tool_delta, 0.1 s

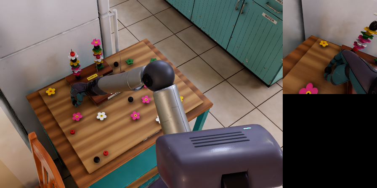R -282 1109 758, -33 93 -19, -57 -3 82, 10, tips 15 29 125, 15 63 126, 7 44 73, -10 40 65, -22 39 59. Base. Camera 1141, 2 81 59, 100 -2 0

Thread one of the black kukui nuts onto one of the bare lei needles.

R502500494500500500490t500509498i501491498m500500498r500500498l501500498
